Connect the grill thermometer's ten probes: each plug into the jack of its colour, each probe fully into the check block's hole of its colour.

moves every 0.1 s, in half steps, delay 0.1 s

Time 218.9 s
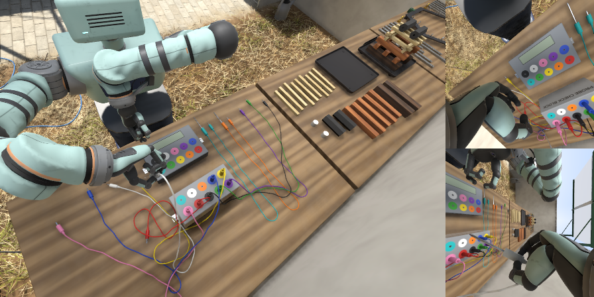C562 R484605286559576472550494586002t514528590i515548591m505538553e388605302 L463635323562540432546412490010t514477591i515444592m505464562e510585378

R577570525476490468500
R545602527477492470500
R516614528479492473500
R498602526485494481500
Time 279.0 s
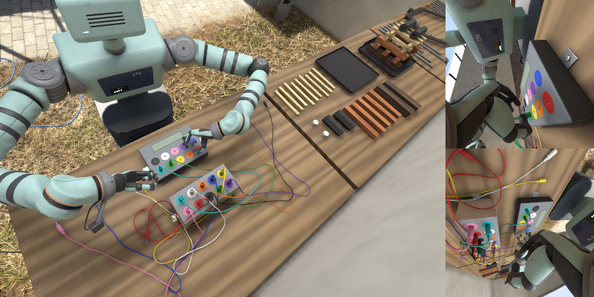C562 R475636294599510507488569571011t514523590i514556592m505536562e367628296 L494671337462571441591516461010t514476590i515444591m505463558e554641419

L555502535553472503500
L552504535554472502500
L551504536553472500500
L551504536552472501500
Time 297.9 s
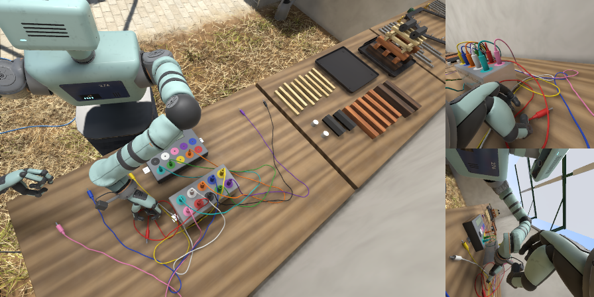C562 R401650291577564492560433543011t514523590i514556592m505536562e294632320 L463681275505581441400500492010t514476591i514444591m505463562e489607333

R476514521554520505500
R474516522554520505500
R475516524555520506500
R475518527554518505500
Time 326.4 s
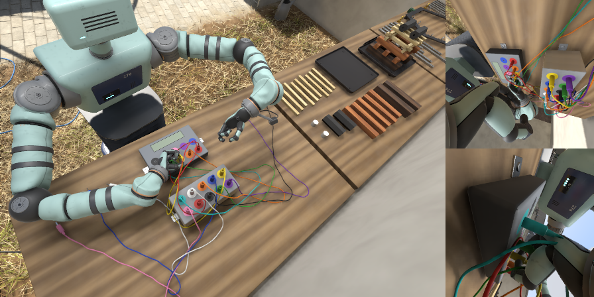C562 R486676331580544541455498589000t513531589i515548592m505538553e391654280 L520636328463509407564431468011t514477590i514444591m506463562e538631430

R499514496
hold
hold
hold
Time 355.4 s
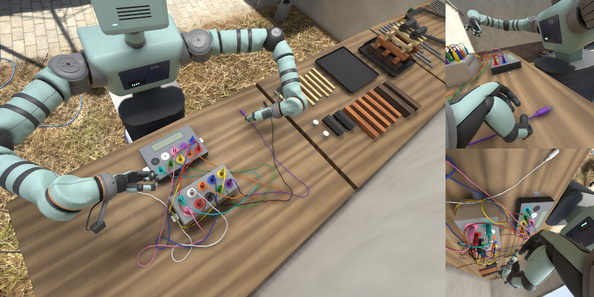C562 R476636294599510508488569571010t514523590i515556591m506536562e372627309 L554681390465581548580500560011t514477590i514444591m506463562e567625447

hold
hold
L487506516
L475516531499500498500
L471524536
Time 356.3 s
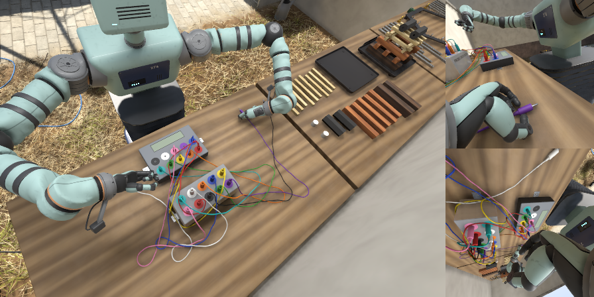C562 R476636294599510508488569571010t514523590i515556591m506536562e372627309 L548689397464581546580500561011t514477590i514444591m506463562e566624453

hold
Lm499500500
Li500500501
Lt500498501i500502501
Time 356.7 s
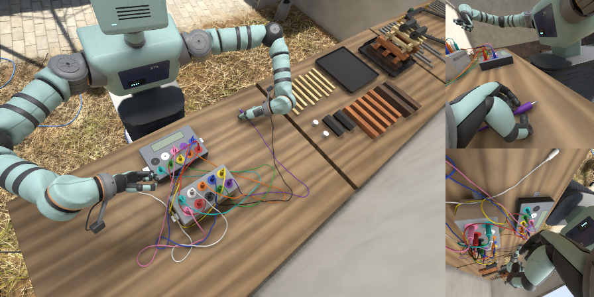C562 R475636294599510508488569571010t514523590i515556591m506536562e372627309 L548689397465581547580500560011t515477590i514444591m505463562e566625453

Lt500495501i501504501
Lt500495500i501505500
Li500505500
Li500505500
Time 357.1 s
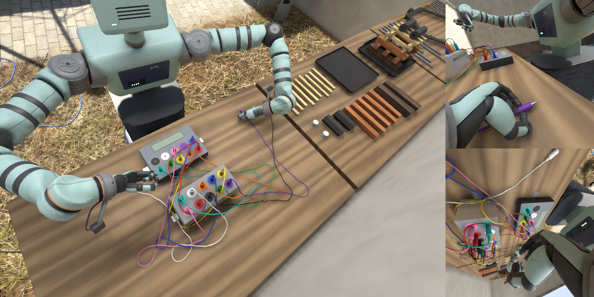C562 R475636294599510508488569571010t514523590i515556591m506536562e372627309 L548689397465581547580500560005t516473591i515448592m505463562e566625453

L497500502i500505500
Lt499502500i500503500
Lt500496497i501505497m500500499
Lt501489494i502510493m501500497
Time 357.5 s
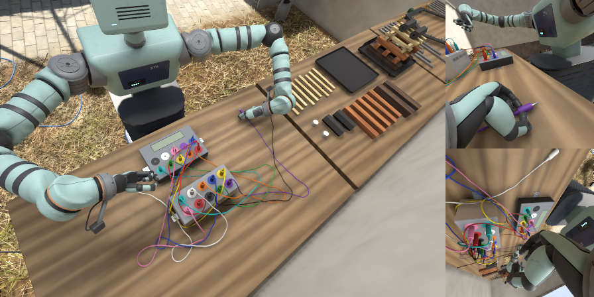C562 R475636294599510508488569571010t514523590i515556591m506536562e372627309 L548689397464581547580500560004t515473590i515451592m505463562e566625453

Lt502483491i503514490
L500496500t502485492i503513492m500500497
L499482498t502484492i503515492m500500497
L496466493497502499500t502486493i503513493
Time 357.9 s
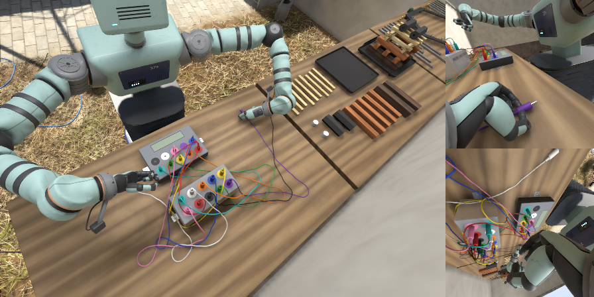C562 R476636294599510508488569571010t514523590i515556591m506536562e372627309 L548689397464581547580500560001t515471589i516452590m505463558e566625453

L479448473484510498500t501490496i502510496m500500497
L465436451470516499500t500494497i501506497
L450434440458522499500m500500498
L440438437450528500500t501491496i501508495m500500498
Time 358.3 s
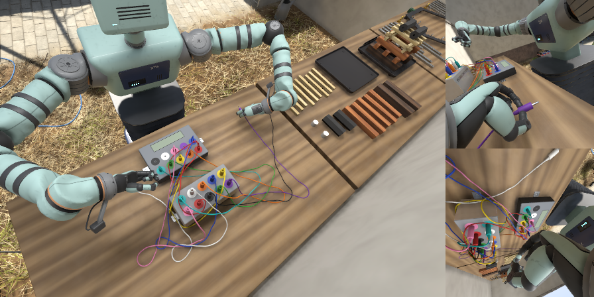C562 R476636294599510508488569571010t514523590i515556591m506536562e372627309 L543678389469588536585508552001t515471590i516452591m505463555e566622453

L438446438445530501500t501489495i502510494
L440454444444530499500t501488494i502511493m500499498
L440460447444530499500t502486492i501513491
L439462449445530501500t502484491i502514490e503500469
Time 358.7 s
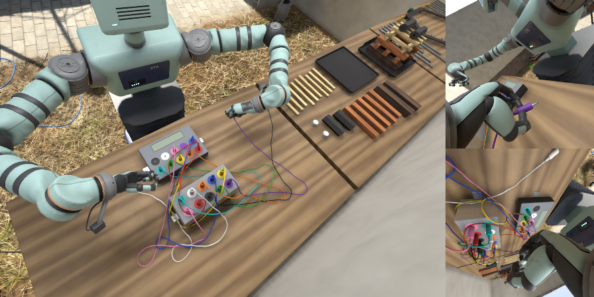C562 R476636294599510508488569571010t514523590i515556591m506536562e372627309 L530667375475597504594524524001t515471590i516453591m505463553e567622449

L440466451445530501500i503515490
L440468451444530499500t503482490i503516489
L437472451444530499500i504516490
L436474449442530500500
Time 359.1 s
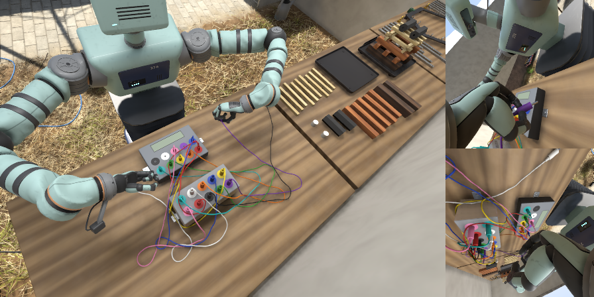C562 R476636294599510508488569571010t514523590i515556591m506536562e372627309 L517660362472591470596526490001t515471590i515453591m505462553e567622442

L434478448443530502500
L426484448445530501500
L418496447444530499500
L415510449446530498500
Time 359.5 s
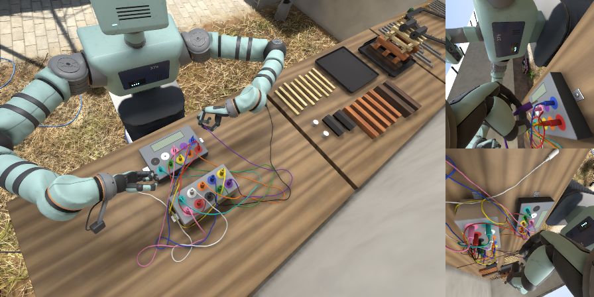C562 R476636294599510508488569571010t514523590i515556591m506536562e372627309 L501656349461572443590516459001t515471590i515453591m505462553e568627431

L423538465456524499500
L437560485467516501500
L463554499481508501500
L488536503
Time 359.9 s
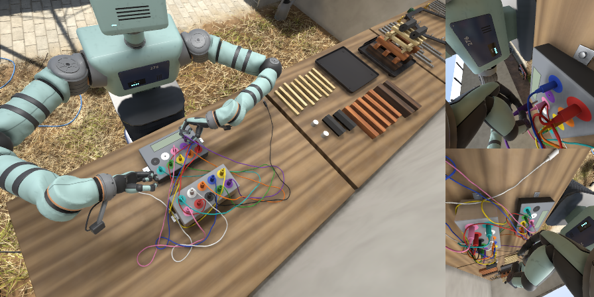C562 R475637294599510508488569571010t514523590i515556591m506536562e372627309 L485665342451553431581500442001t515471590i515453591m505462553e566638418

L498520504t502484491
L499510503t501489494i503512493
L499504503t501492497i502509496m500500499
hold
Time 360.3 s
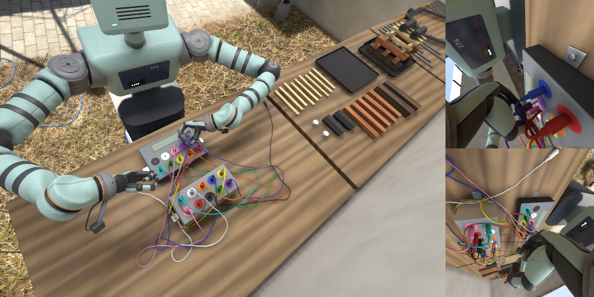C562 R475636294599510508488569571010t514523590i515556591m506536562e372627309 L484669343451553431581500442001t515471590i515453591m505462553e566641417

hold
Lt501491496
L498498501
hold
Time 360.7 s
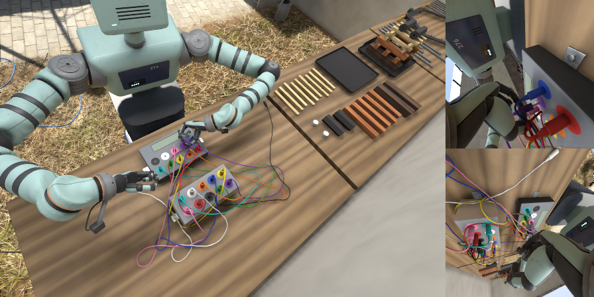C562 R475636294599510508488569571010t514523590i515556591m506536562e372627309 L484669343451553431581500442002t515471591i517453592m505462552e566642417

L499498503
L498500504
L496502505
L498504504
L499506503
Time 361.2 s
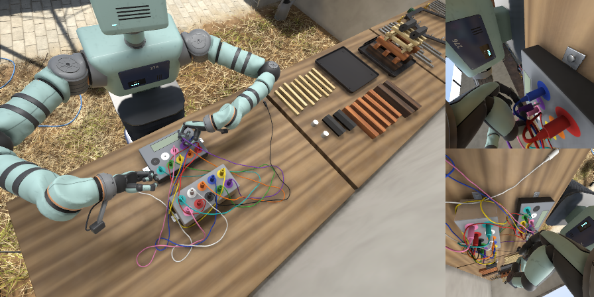C562 R475636294599510508488569571010t514523590i515556591m506536562e372627309 L484670343451553431581500442002t515471591i517453592m505462552e566642417

L498508501
L498506501t501490495i500510494m500500501
Lt502488494i500512493
Lt503486493i501513492
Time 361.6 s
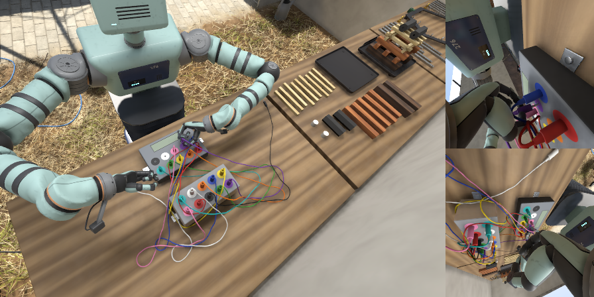C562 R475636294599509508488569571010t514523590i515556591m506536562e372627309 L484671343451553431581500442001t513471590i517453592m505462552e566643417

Lt504485492i502515491
Lt504483490i502516489
Lt505482489i504518488
hold
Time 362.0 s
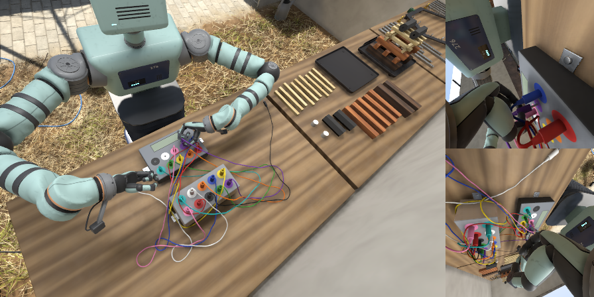C562 R475637294599510508488569571010t514523590i515556591m506536562e372627309 L484671343451553431582500442001t512471590i515453592m505462553e566643417

L501496502499500503500
L501486502501500509500
L501484502502500518500
L501490502505500528500t503485492i503514491
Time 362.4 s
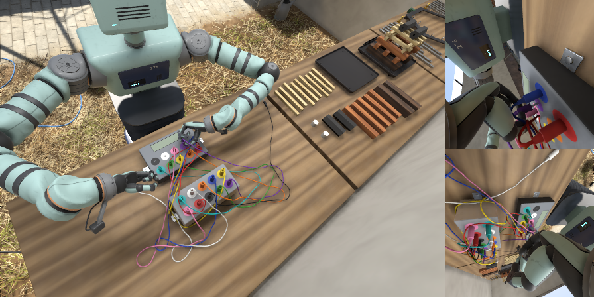C562 R475637294599510508488569571010t514523590i515556591m506536562e372627308 L484670343449552431581503442001t513471591i515453592m505462553e566643418

L501496502504500527500t502489494i502510494m500500499
L500498500500500514500t502491495i502509495
L498498501
hold
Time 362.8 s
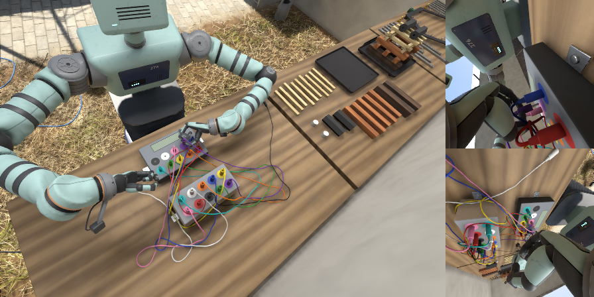C562 R476636294599510508488569571010t514523590i515556591m506536562e372627309 L484669343442544432580517442001t513471591i517453592m505462552e565650420

Lm500500501
hold
hold
hold
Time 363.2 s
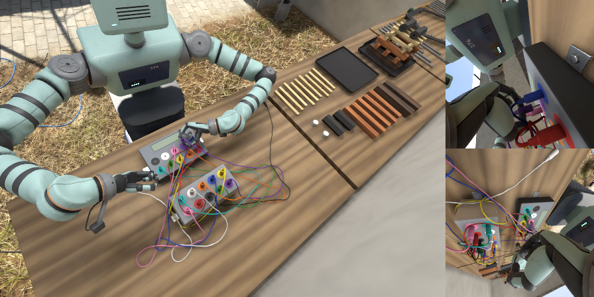C562 R475636294599510508488569571010t514523590i515556591m506536562e372627309 L484669343441544432580517442001t513472591i518454592m505462553e565651420

hold
hold
hold
hold
L499498503
hold
L499498503
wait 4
L498500504
L498504504
L498508501
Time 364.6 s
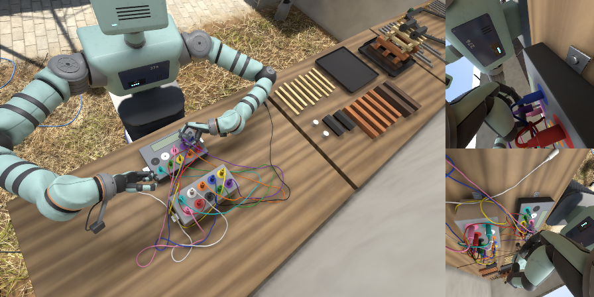C562 R475636294599510508488569571010t514523590i515556591m506536562e372627309 L484670343441544432580517442001t513472591i518454592m505462553e565651420

L500508500t503489495
L500506500t503487494i499511493
Lt504486493i500513492
L500496500t505484492i500514491
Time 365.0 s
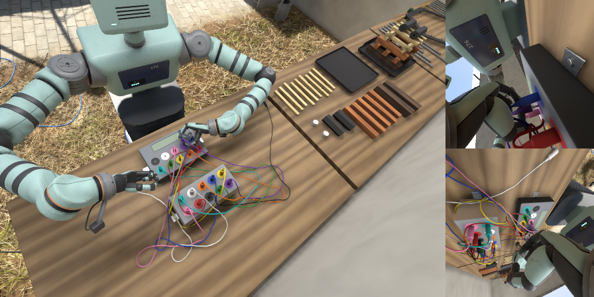C562 R475636294599509508488569571010t514523590i515556591m506536562e372627309 L484671343442544432580517442001t512471590i518454592m505462553e565651420

hold
Lt505484491
Li503515490
hold
